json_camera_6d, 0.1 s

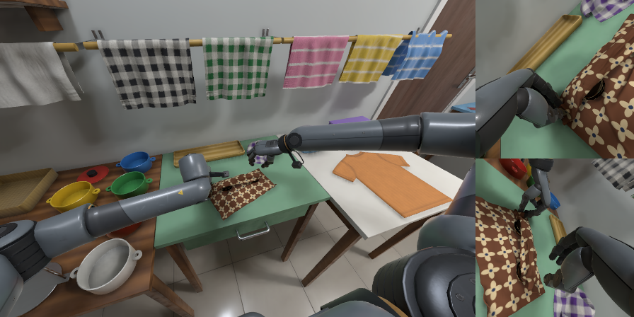R 85 21 662, -15 57 81, -95 -32 6, 28, tips 17 25 124, 26 69 125, 6 69 124, -13 40 66. L -122 117 652, 0 80 60, 15 60 -79, 4, tips 17 -37 124, 24 -57 125, 6 -57 125, -13 -40 66. Base. Head -17 40. Camera 1317, 0 -77 -64
{"right": {"position": [0.085, 0.021, 0.662], "rotation": [-0.292, 0.757, -0.585, -0.945, -0.322, 0.056], "gripper": 0.028, "thumb": [0.017, 0.025, 0.124], "index": [0.026, 0.069, 0.125], "middle": [0.006, 0.069, 0.124], "ring": [-0.013, 0.040, 0.066]}, "left": {"position": [-0.122, 0.117, 0.652], "rotation": [0.988, -0.096, 0.121, 0.155, 0.596, -0.788], "gripper": 0.004, "thumb": [0.017, -0.037, 0.124], "index": [0.024, -0.057, 0.125], "middle": [0.006, -0.057, 0.125], "ring": [-0.013, -0.040, 0.066]}, "base": [0.000, 0.000, 0.000], "head": [-0.302, 0.699]}

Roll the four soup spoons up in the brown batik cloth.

{"right": {"position": [0.085, 0.021, 0.662], "rotation": [-0.292, 0.757, -0.585, -0.945, -0.322, 0.056], "gripper": 0.028, "thumb": [0.017, 0.025, 0.124], "index": [0.025, 0.069, 0.125], "middle": [0.006, 0.069, 0.124], "ring": [-0.013, 0.040, 0.066]}, "left": {"position": [-0.114, 0.115, 0.653], "rotation": [0.988, -0.096, 0.121, 0.154, 0.596, -0.788], "gripper": 0.025, "thumb": [0.017, -0.026, 0.124], "index": [0.025, -0.068, 0.125], "middle": [0.006, -0.067, 0.125], "ring": [-0.013, -0.040, 0.066]}, "base": [0.000, 0.000, 0.000], "head": [-0.302, 0.699]}
